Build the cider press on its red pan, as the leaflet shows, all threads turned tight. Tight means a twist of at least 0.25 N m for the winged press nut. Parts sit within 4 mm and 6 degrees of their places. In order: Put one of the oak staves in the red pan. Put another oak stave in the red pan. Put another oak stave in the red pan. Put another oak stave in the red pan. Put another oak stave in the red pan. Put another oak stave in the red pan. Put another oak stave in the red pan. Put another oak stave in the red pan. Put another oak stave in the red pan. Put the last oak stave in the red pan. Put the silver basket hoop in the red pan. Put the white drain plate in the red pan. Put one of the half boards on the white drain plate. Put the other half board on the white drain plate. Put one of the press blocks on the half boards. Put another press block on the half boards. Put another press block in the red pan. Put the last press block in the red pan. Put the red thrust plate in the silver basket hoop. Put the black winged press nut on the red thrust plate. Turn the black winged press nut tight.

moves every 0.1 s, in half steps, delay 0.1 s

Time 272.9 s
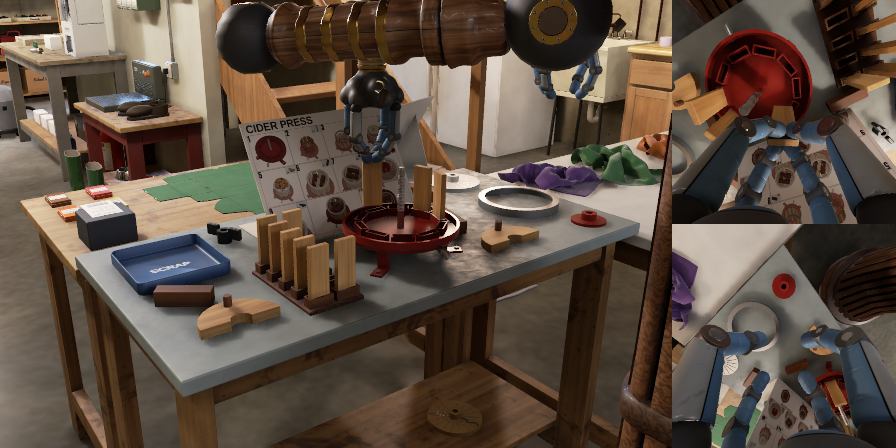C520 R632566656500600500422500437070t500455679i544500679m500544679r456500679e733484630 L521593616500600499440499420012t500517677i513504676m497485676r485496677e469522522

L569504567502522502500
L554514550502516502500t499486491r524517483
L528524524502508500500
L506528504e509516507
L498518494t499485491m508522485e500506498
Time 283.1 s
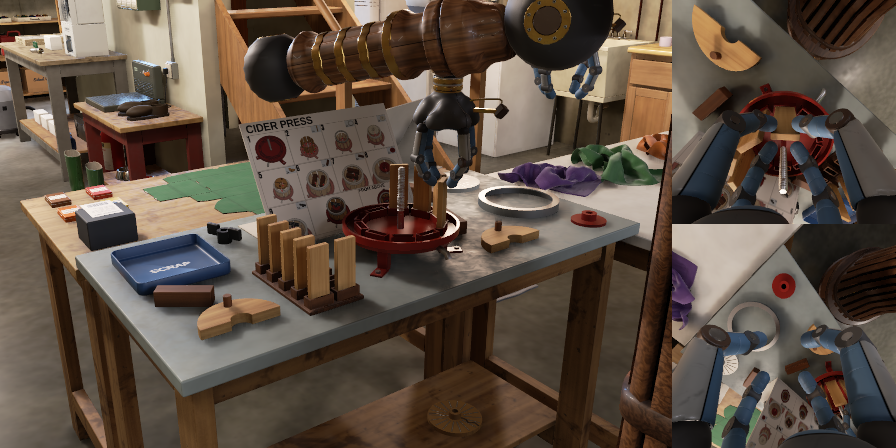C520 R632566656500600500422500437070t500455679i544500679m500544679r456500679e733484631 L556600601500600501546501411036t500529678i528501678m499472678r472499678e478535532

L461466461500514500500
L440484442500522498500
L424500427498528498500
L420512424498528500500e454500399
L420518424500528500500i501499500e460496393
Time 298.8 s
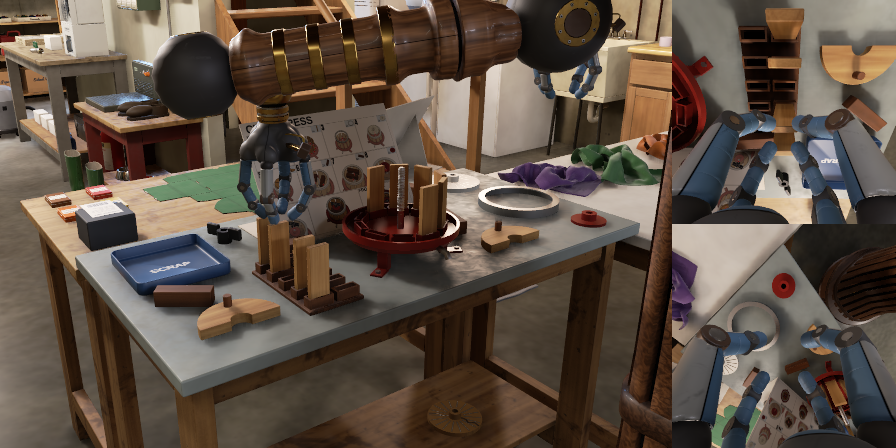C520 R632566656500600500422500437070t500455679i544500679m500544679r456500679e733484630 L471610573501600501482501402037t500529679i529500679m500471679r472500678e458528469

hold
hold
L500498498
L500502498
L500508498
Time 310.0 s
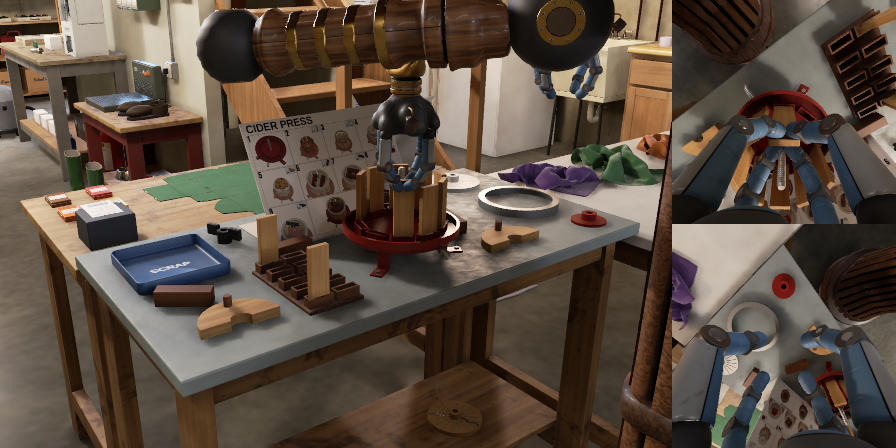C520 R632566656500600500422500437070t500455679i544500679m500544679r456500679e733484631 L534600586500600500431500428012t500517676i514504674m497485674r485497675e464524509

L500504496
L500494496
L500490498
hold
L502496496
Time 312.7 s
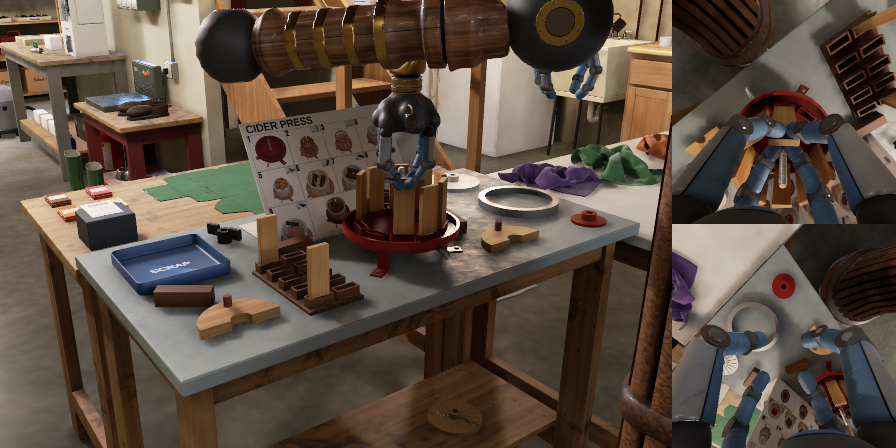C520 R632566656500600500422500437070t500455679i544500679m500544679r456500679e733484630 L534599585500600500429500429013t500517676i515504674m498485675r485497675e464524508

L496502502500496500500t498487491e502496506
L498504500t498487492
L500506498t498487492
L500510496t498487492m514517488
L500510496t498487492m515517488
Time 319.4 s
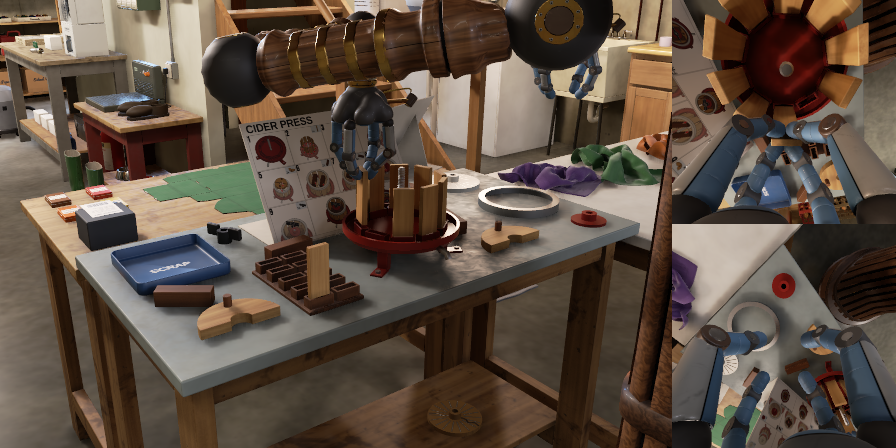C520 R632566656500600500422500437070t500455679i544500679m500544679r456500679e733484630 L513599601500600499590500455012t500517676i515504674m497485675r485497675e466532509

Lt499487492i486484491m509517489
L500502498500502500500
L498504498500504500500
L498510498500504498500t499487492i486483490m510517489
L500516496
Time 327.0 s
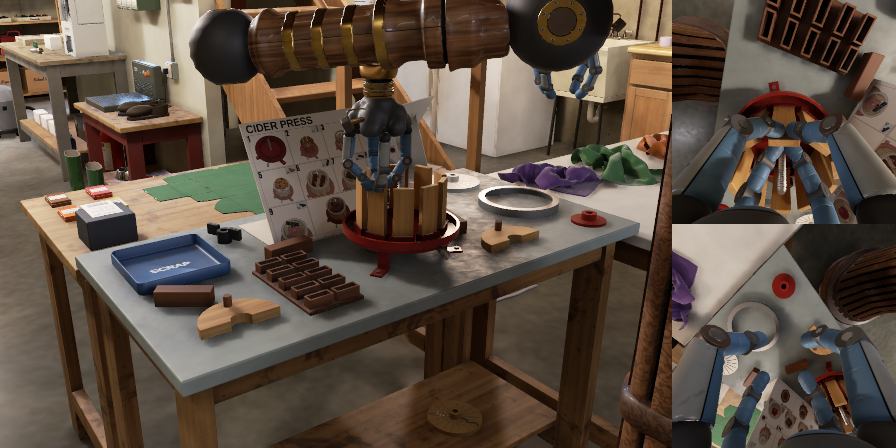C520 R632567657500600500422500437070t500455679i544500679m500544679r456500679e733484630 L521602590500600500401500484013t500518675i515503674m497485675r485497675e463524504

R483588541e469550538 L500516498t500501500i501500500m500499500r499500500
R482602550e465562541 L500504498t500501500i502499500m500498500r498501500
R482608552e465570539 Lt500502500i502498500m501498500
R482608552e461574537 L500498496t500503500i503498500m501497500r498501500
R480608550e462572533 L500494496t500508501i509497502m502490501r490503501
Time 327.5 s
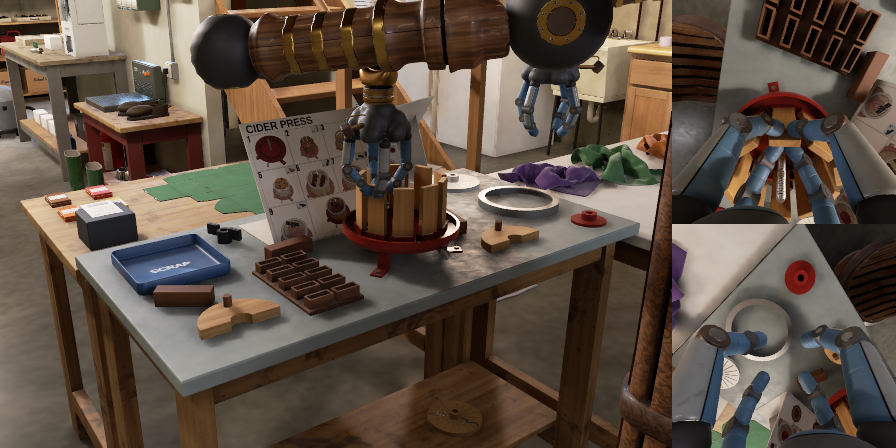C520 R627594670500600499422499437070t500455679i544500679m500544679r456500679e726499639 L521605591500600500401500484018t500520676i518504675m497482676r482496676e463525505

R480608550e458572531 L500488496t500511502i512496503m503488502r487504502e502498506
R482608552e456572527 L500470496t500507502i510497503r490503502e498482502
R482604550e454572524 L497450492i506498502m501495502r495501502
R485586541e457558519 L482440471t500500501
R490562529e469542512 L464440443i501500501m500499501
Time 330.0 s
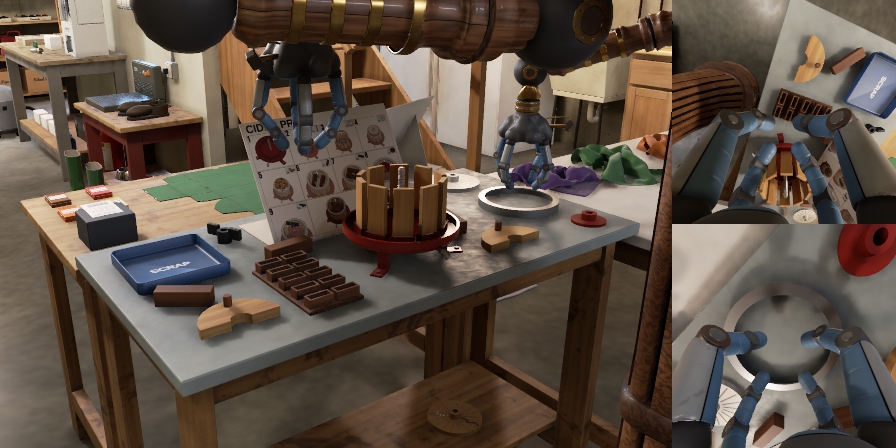C520 R621630687500600500422500437070t500455679i544500679m500544679r456500679e711524648 L486566537500600500401500484040t500530679i530500679m500470679r470500678e464504435

hold
Rt500496501i504500501m500504501r496500501
Rt500475504i525500504m500525504r475500504
Rt500442500i559500500m500559500r441500500
Rt500422484i578500487m500578487r420500486
Rt500435477i570500478m500570478r430500478
Rt500463480
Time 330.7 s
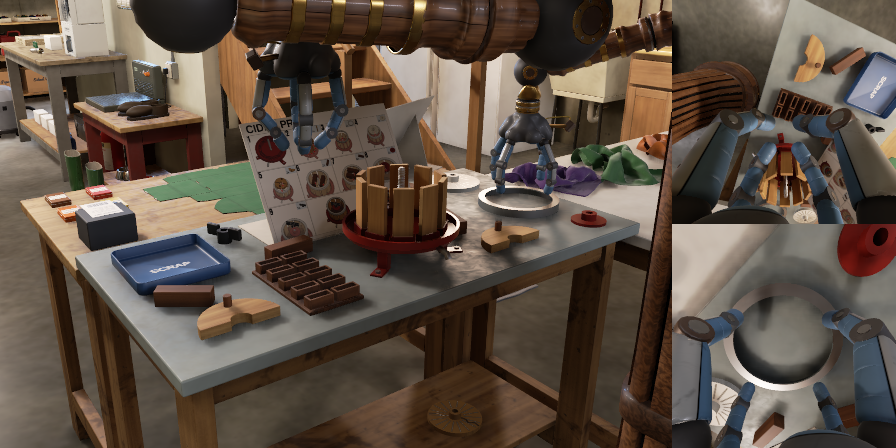C520 R621630687500600500422500437175t500401679i595500681m500595681r404500681e711524648 L486566537500600500401500484040t500530679i530500679m500470679r470500678e464504435

Ri519500489m500519489r482500489
hold
Rt500492494
Rt500505504i499500501m500499501r501500501
R498502500t500508507i494500503m500494503r506500503
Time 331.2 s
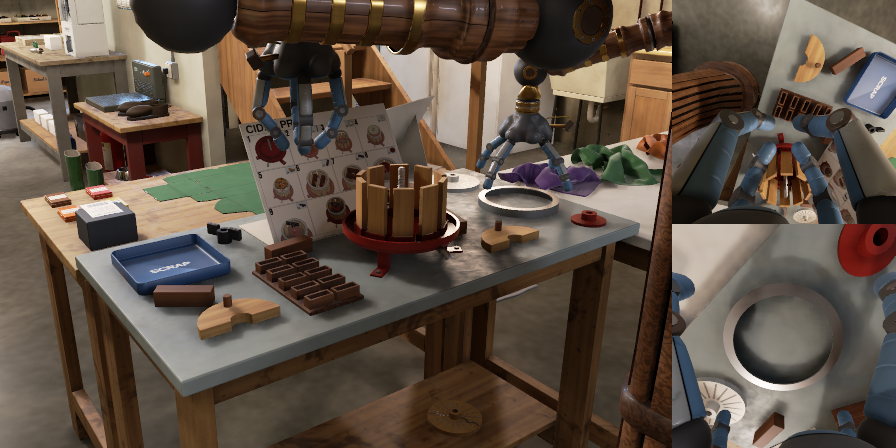C520 R621630687500600500422500437195t500364660i638500662m500637662r363500662e711524648 L486566537500600500401500484040t500530679i530500679m500470679r470500678e464504435

R496510500t500508506i489500506
R498522500t500505504i495500502m500495502r505500502
R500530498t500503502i496500502m500495502r505500502
R500532498i497500502m500495503r505500503
R502532498t500501500i497500501m500499501r502500501
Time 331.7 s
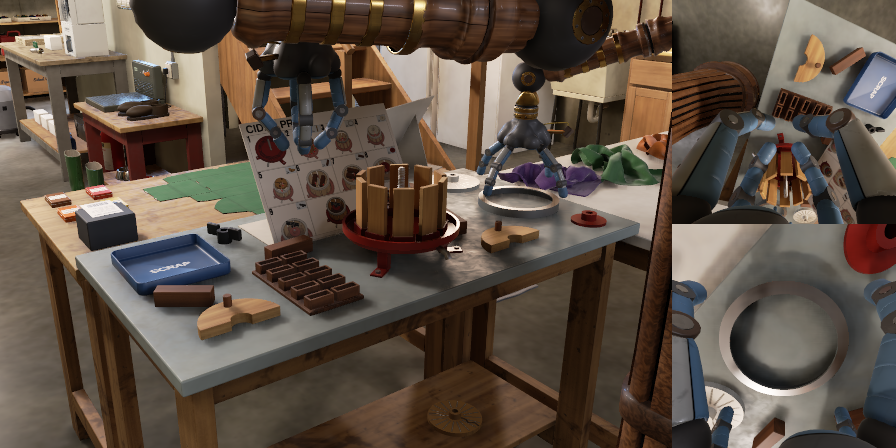C520 R620635688500600500422500437195t500373668i630500666m500630665r370500666e710527648 L486566537500600500401500484040t500530679i530500679m500470679r470500678e464504435

R502532498t500506503i490500505m500492504r509500505
R500530498t500501501i498500502m500497502r502500502
R500520498t500505504i494500505m500492506r507500505e490510503
Rt500509507i492500507m500491507r509500507
Rt500510507i488500508m500489508r511500508
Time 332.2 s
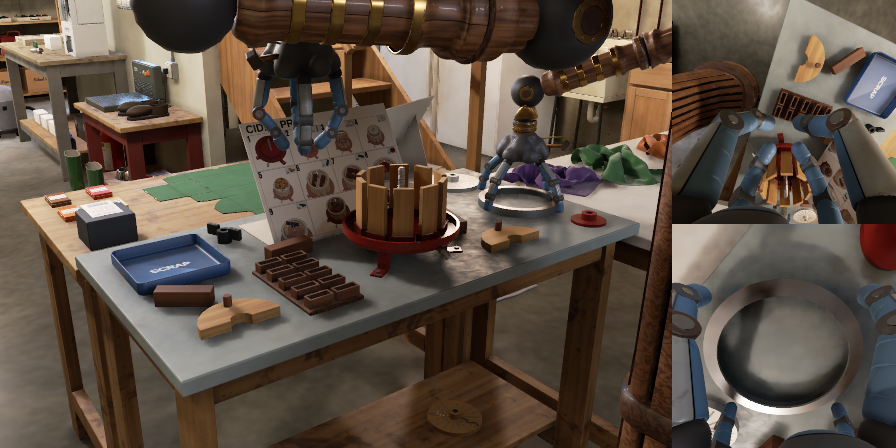C520 R620644687500600500422500437195t500377670i624500670m500624669r376500670e708532648 L486566537500600500401500484040t500530679i530500679m500470679r470500678e464504435

Rt500510506i487500507m500488507r511500507
Rt500509503i486500504m500488504r512500504
Rt500507502i488500502m500487502r513500502
Rt500500499i491500503m500491503r511500504
Rt500510502i477500507m500478507r525500507
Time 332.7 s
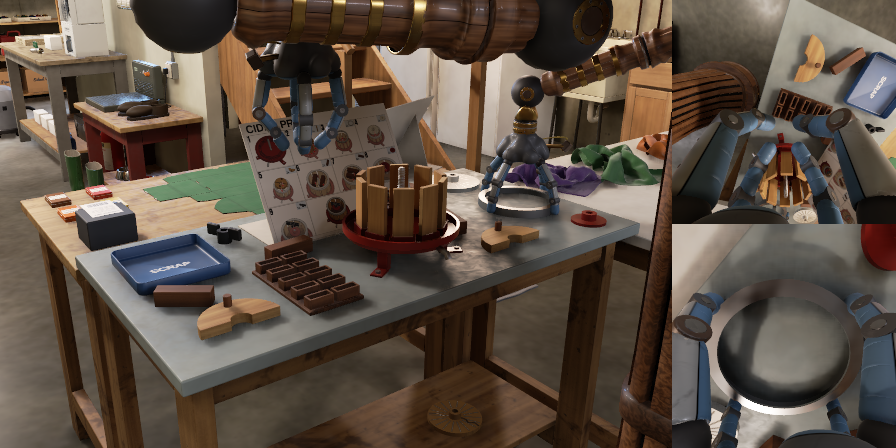C520 R620644688500600500422500437195t500389678i610500677m500611677r388500677e708532648 L486566537500600500401500484040t500530679i530500679m500470679r470500678e464504435

Rt500520505i462500509m500464509r539500509
Rt500522505i460501508m500463508r540501508
R502486498
R502466498
R496436494
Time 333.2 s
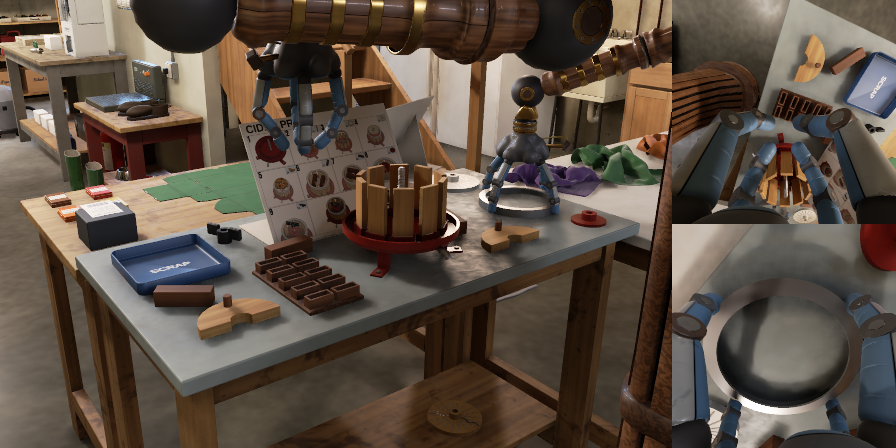C520 R620643687500600500422500437195t500389677i610499678m500609678r390499678e709531648 L486566537500600500401500484040t500530679i530500679m500470679r470500678e464504435

R489408489e502450506
R474396476e493438511
R459394461e481442513 L500500496
R444404448e469452516
R433416439e459460519
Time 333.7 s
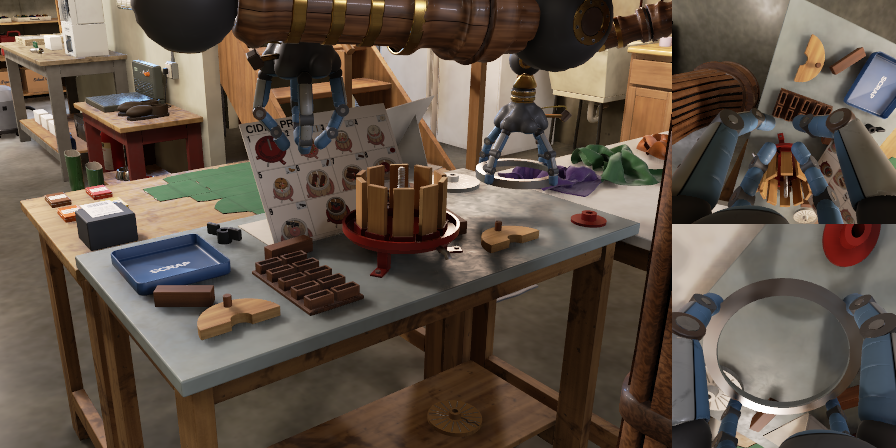C520 R615620683500600501422500437195t500389677i610499678m500609678r390499678e710518650 L486566537500600500401500484040t500530679i530500679m500470679r470500678e464504435

R427428431e451472520
R424436427e440476523
R422446424498500500500e431478521
R420452422e427478522
R418458420e417484520
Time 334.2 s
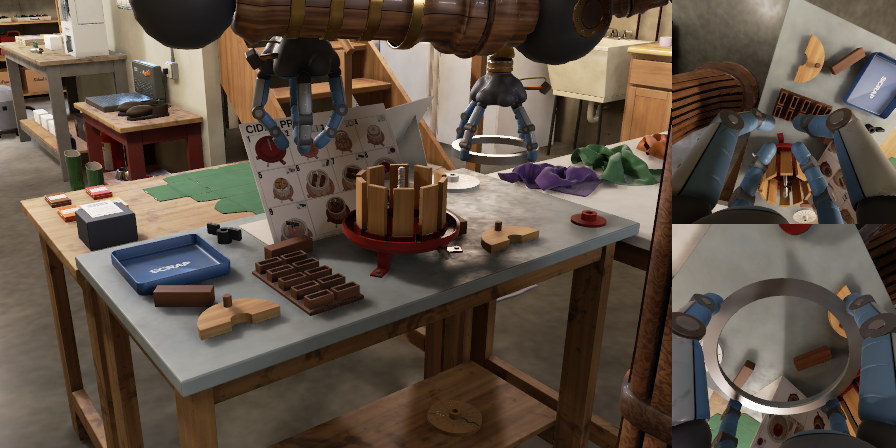C520 R595601664500600501422500437195t500389677i610499678m500609678r390499678e696508655 L486566537500600500401500484040t500530679i530500679m500470679r470500678e464504435

R416458422e409484519
R416464420t500522506i461500508m500465507r539500508e409494517
R416468420e401494511
R416470420e400490507
R416472420e394494502
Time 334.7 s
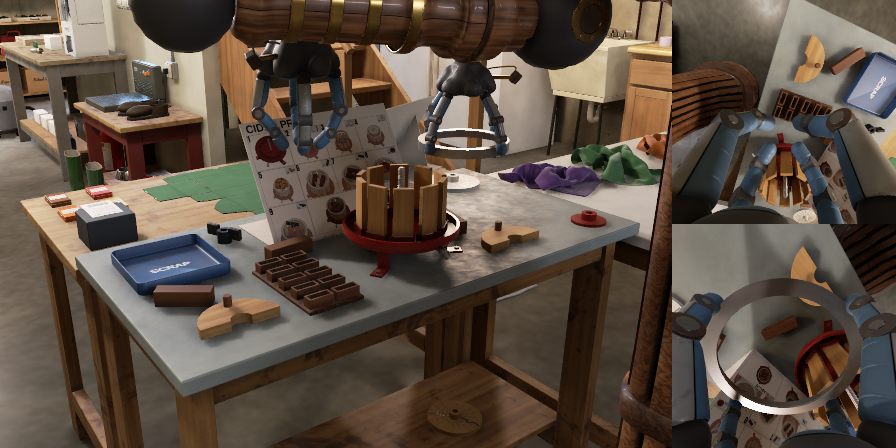C520 R571592642500600500422501437195t500389677i610499678m500609678r390499678e672504659 L486566537500600500401500484040t500530679i530500679m500470679r470500678e464504435

R416474420e396494498
R416478418e393498492
R416484418e391504486
R418494420e390508480
R433512435e412512481
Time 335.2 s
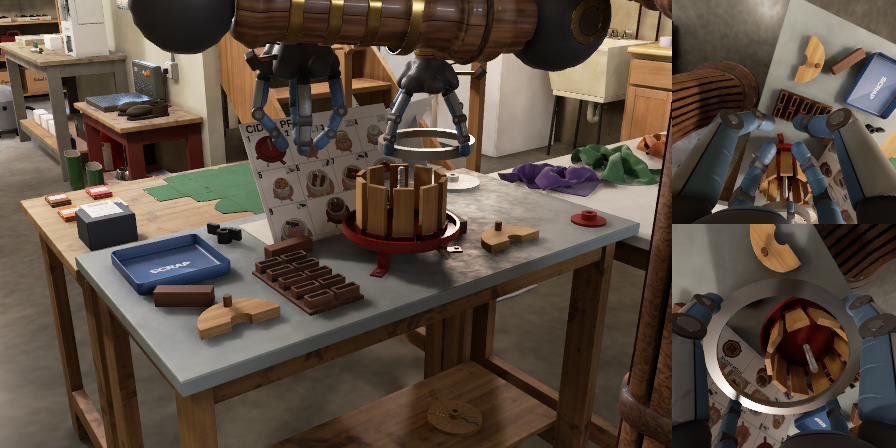C520 R546587619501600500422501437195t500389677i610499678m500609678r390499678e642502657 L486566537500600500401500484040t500530679i530500679m500470679r470500678e464504435

R454530453e435524483
R478536476e463532491
R495532492e486526497
R504520500t500523505i462499507m500466507e498516500
Re500504500
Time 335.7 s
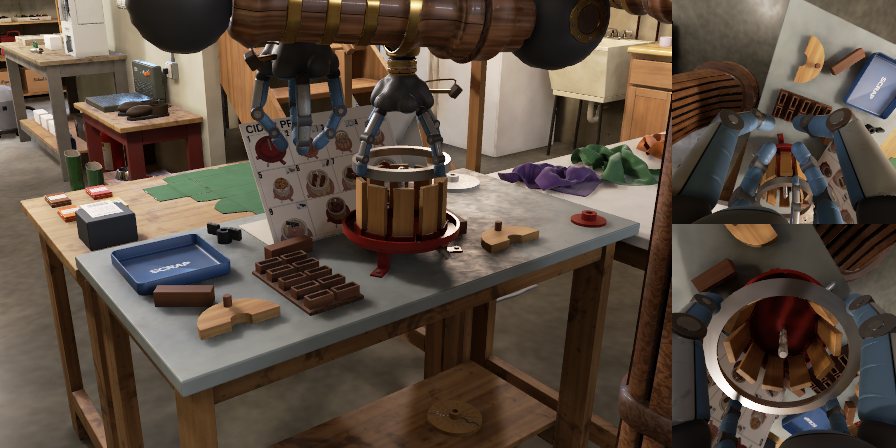C520 R534595608501600500422501437195t500389677i610499678m500609678r390499678e627508653 L485566537500600500401500484040t500530679i530500679m500470679r470500678e464503436

hold
hold
hold
hold
R506496502
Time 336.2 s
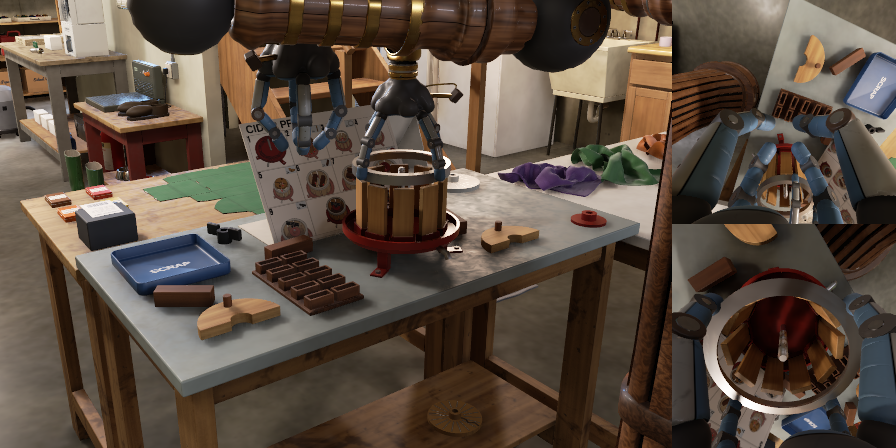C520 R534596608500600500422500437195t500389677i610499678m500609678r390499678e627508654 L485566537500600500401500484040t500530679i530500679m500470679r470500678e464504435

R506498504
hold
hold
hold
R504496498
R504498496t500523506r539499508
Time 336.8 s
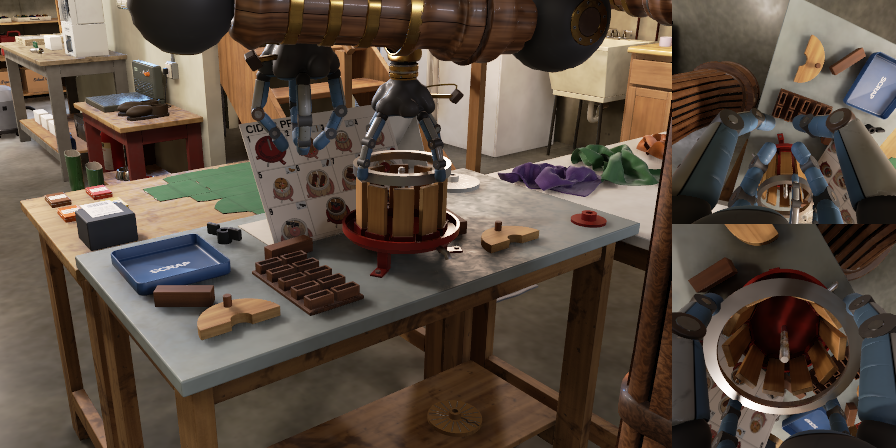C520 R535596608500600500422500437195t500389677i610499678m500609678r390499678e627508654 L486566537500600500401500484040t500530679i530500679m500470679r470500678e464504435

R504506496
R504512498
R504514500
R502514500
R504514500
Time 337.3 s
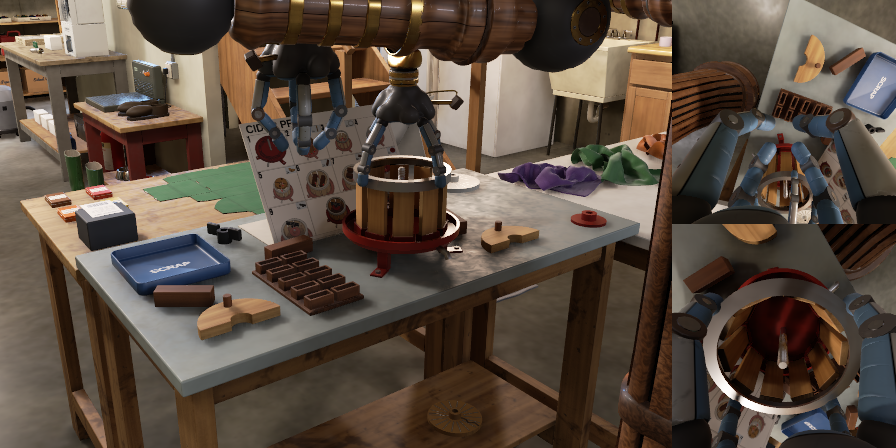C520 R535600607500600500422500437195t500389677i610499678m500609678r390499678e627510654 L486566537500600500401500484040t500530679i530500679m500470679r470500678e464504435

R504516500
R504518500t500524506m501467507
R504520500
hold
hold
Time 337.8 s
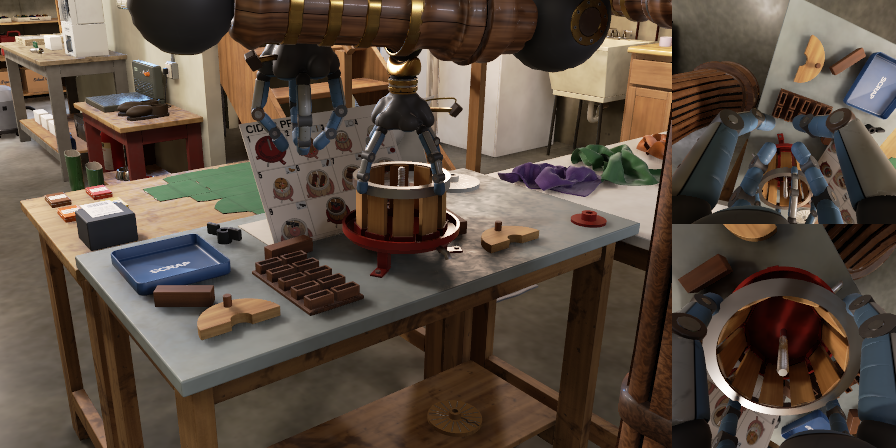C520 R535603608500600500422500437195t500389677i609499678m500609678r389499678e626513654 L486566537500600500401500484040t500530679i530500679m500470679r470500678e464504436

hold
R504508500
hold
Rt500523506i465498507m501469507r538499508
Rt500511503i483499505m500485504r518499505
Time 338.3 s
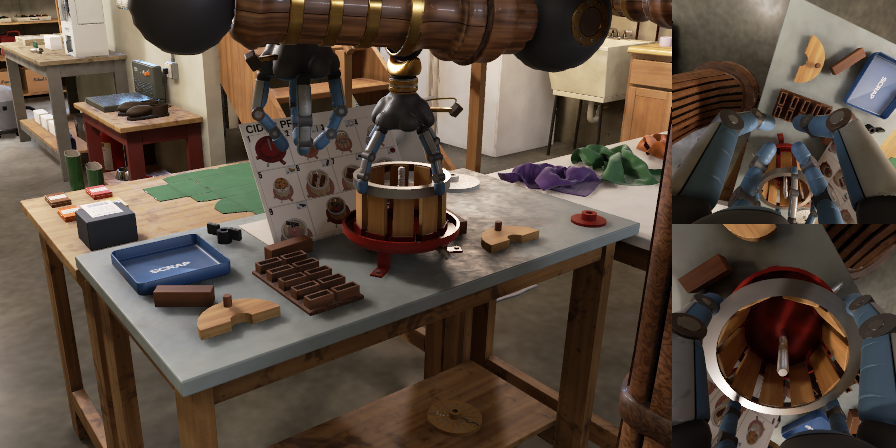C520 R535603608500600500422500437195t500389677i609499678m500609678r389499678e627513654 L486566537500600500401500484040t500530679i530500679m500470679r470500678e464504436

R504502500t500499500i500500501m500500501r500500501
R504498500i501500500m500501500r499500500
Rt500499500i501500500m500501500r499500500
Rt500499500i501500500m500501500r499500500
Rt500497499i502500499m500502499r498500499
Rt500492495i507500495m500508495r493500495
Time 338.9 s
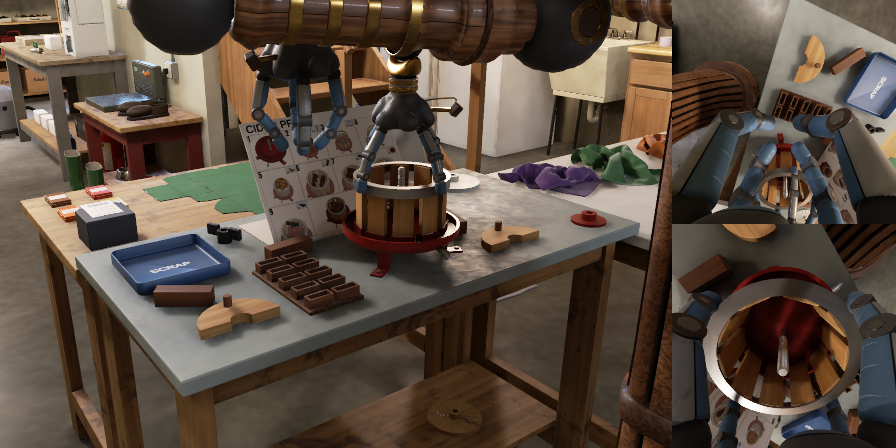C520 R535603608500600500422500437195t500386677i613499677m500612677r386499677e627513654 L486566537500600500401500484040t500530679i530500679m500470679r470500678e464504436

Rt500489493i511501492m500512492r489501492
Rt500492494m500510493r491501493
Rt500497497m500506496r495501496
R504498500i502500499m500502499r499500499
hold
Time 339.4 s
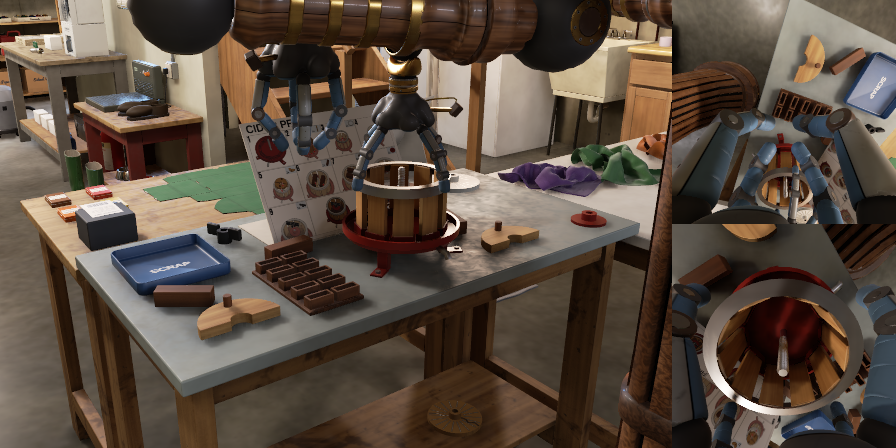C520 R535603608500600500422500437195t500376670i623500670m500624670r376500670e627513654 L486566537500600500401500484040t500530679i530500679m500470679r470500678e464504435

R504480500e496484498
R502452500t500501501m500498501r499500500e498468498
R511436509500504500500t500506505i494500504m500493505r505500504e512468503
R528434522500510500500t500511508i488500507m500487508r511500507e531470508
R550446546500518500500t500511507i488500508m500487508r513500508e557466514
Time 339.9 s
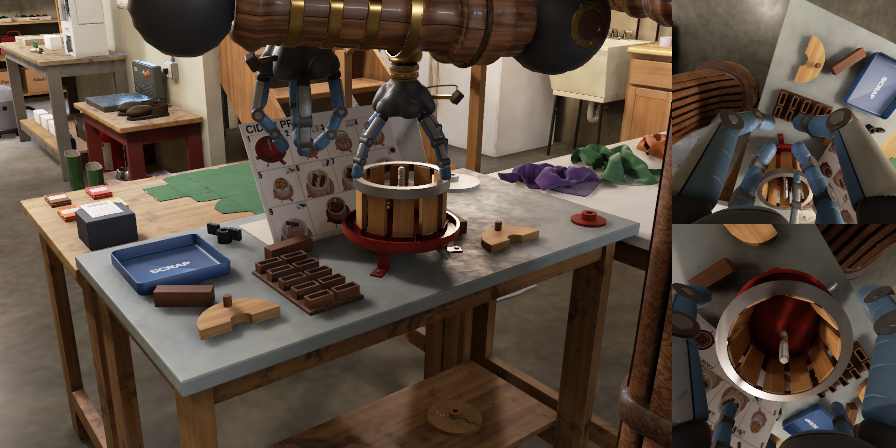C520 R536595608500600500421500438195t500378671i623500671m500623671r376500670e628507654 L486566537500600500401500484040t500530679i530500679m500470679r470500678e464504435

R572472573500526500500t500510505i489500506m500487505r512500506e588480519
R581492588498530500500t500508502i489500503m500487502r511500503e600494519
R583508592498530498500t500506501i488500501m500489501r511500502e599504515
R579520592500530498500t500505500i488500500m500488500r511500501e591512509
R575526593502532500500t500504500i489500500m500488500r513500500e583512504
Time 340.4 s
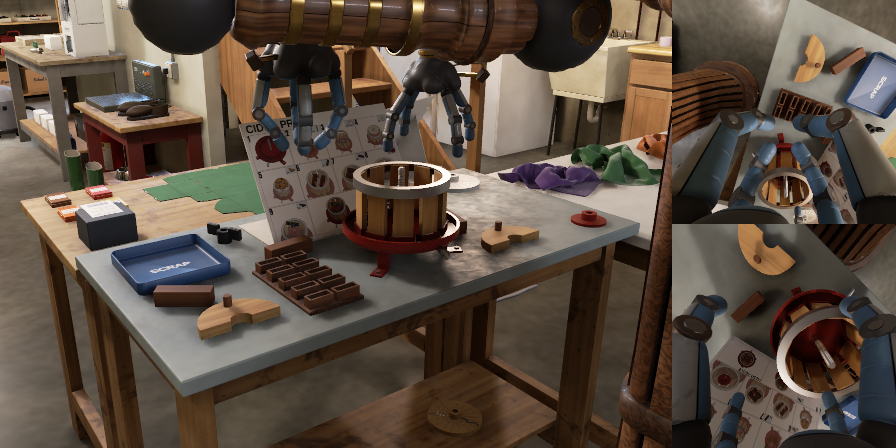C520 R554588628500600499409500459189t500393679i604500679m500602679r395500679e653502659 L486566537500600500401500484040t500530679i530500679m500470679r470500678e464504435

R571530595502532500500t500506500i488500500m500489500r512500500e576514500
R565532597500530498500t500510500i488500500m500489500r512500500e568520499
R560536600500530500500t500510500i488500500m500489500r512500500e556526498
R554538604502532500500t500510500i488500500m500489500r512500500e544524495
R548542605502532500500t500509500i488500500m500489500r512500500e530526498
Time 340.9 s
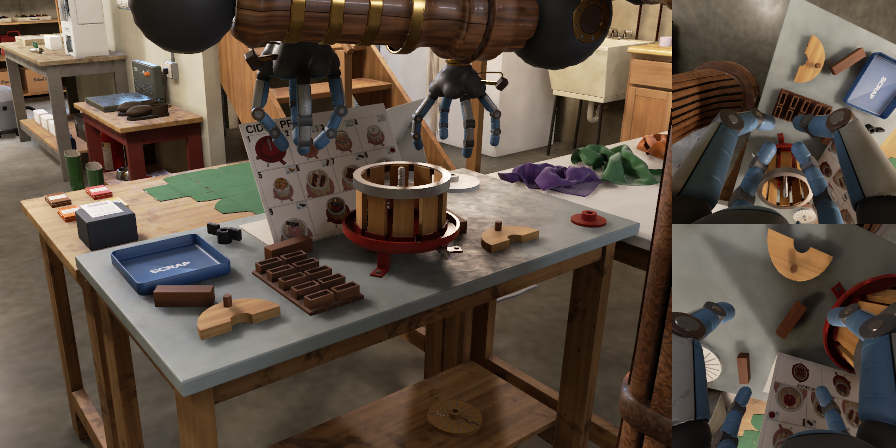C520 R572597656500600499401500488160t500405679i586500679m500585679r413500679e675507659 L486566537500600500401500484040t500530679i530500679m500470679r470500678e464503435

R540540605502532500500t500509500i488500500m500488500r512500500e516530497
R532540610502532500500t500510500i488500500m500488500r512500500e502524502
R526546608502530500500t500510500i488500500m500488500r512500500
R520540611502530500500t500510500i488500500m500488500r512500500
R516542611502530500500t500510500i488500500m500488500r512500500
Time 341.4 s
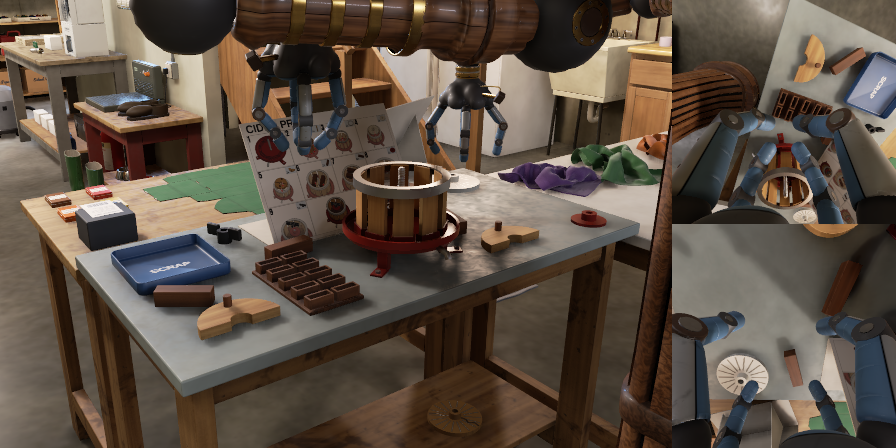C520 R582609687500600499402500519128t500420679i568500679m500568679r431500679e680515658 L486566537500600500401500484040t500530679i530500679m500470679r470500678e464504435

R510544612504530500500t500510500i488500500m500488500r512500500e450534504
R506544612504530500500t500511500i488500500m500488500r512500500e438534503
R502540604504528500500t500512500i488500500m500487500r512500500e426538502
R499540592504524500500t500512500i488500500m500487500r512500500e420540498
R498536582504520500500t500512500i488500500m500487500r512500500e417548492
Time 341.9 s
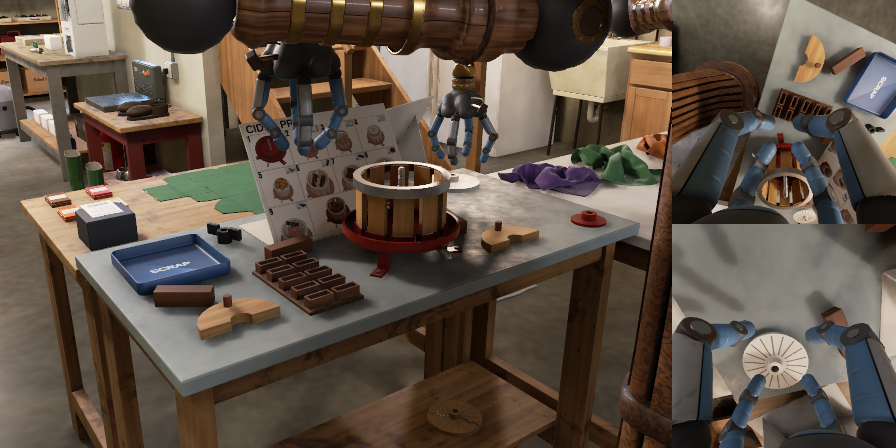C520 R585622718500600498411501546094t500437679i551500679m500550679r448500679e667525659 L486566537500600500401500484040t500530679i530500679m500470679r470500678e464504435

R499538564504518500500t500512500i488500500m500494500r512500500e421554488
R499536546504514500500t500512500i494500500m500495500r505500500
R498520522t500512500i497500500r504500500
Rt500502499i498500499m500497499r502500499
Rt500505498i490500496m500489496r511500496
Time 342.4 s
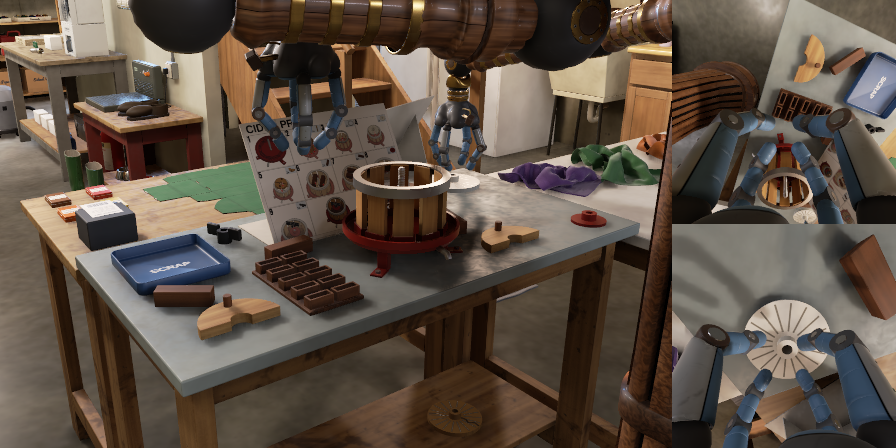C520 R585631735500600499419501559063t500456679i538500679m500538679r461500679e650535657 L486566537500600500401500484040t500530679i530500679m500470679r470500678e464504435

R500496498t500503500i500500499m500499500r501500500
R500498498t500503501i502500501m500502501
Rt500502501r495500502
Rt500502499i497500499m500497499r503500499
Rt500510496i486500494m500485494r514500494
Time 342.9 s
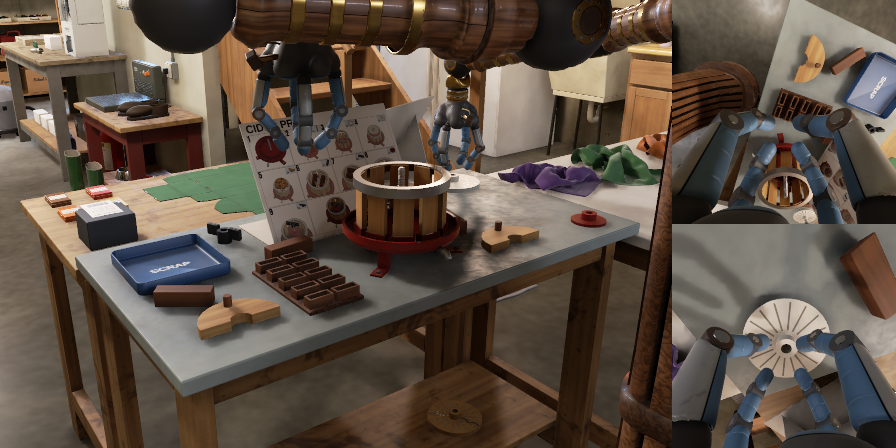C520 R584631735500600500419500559057t500460679i536500679m500536679r464500679e650535657 L486566537500600500401500484040t500530679i530500679m500470679r470500678e464504435

Rt500502499i498500499m500497499r502500499
Rt500505499i494500498m500494498r506500498
Rt500496503i509500504m500510504r490500504
Rm500508503
hold
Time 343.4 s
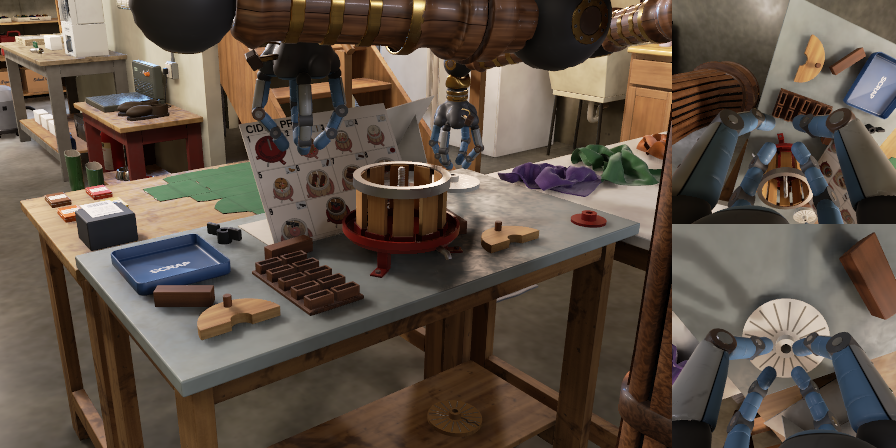C520 R584631735500600500419500558044t500466677i530500676m500529677r470500676e650535657 L486566537500600500401500484040t500530679i530500679m500470679r470500678e464504435

Rr497500501
R500498496r499500500
R500498494i501500500m500501500
hold
hold
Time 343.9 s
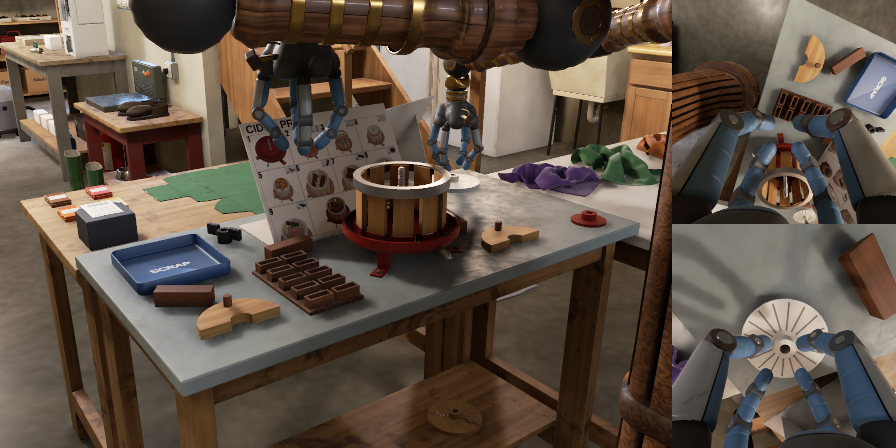C520 R584631734500600500419500558055t500462679i537500679m500537679r463500679e650535657 L486566537500600500401500484040t500530679i530500679m500470679r470500678e464504435

hold
R502504498500502502500
R500514498
R502524498
R500528496t500504500i497500500m500496500r503500500
R502528498t500506500i495500500m500494500r505500500
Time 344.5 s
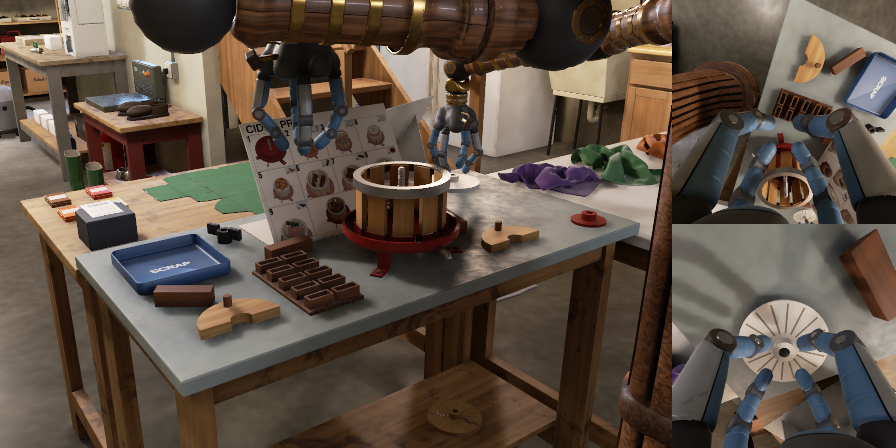C520 R584634734500600500419500559055t500462679i537500679m500537679r463500679e649537656 L486566537500600500401500484040t500530679i530500679m500470679r470500678e464504435

R502526498t500508500i492500500m500492500r508500500
R502516496t500511500i488500500m500489500r512500500
Rt500512500i488500500m500487500r512500500
Rt500503498i496500498m500495498r504500498
Rt500507496i490500495m500489494r511500495
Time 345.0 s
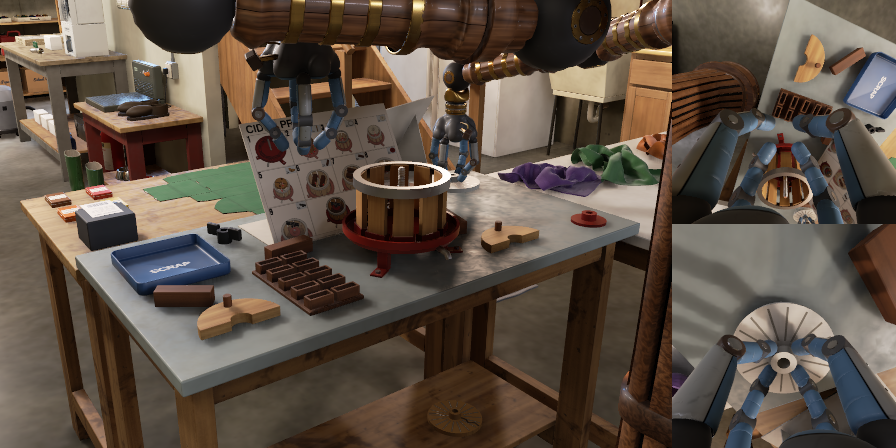C520 R584640734500600500419500559031t500475680i526500679m500526680r474500679e647541655 L486566537500600500401500484040t500530679i530500679m500470679r470500678e464504435

Rt500513492i482500489m500480488r519500489
R502492498t500517491i477500487m500476486r523500487
R502476498i478500488m500477487
R502456496
R499432486e519462511
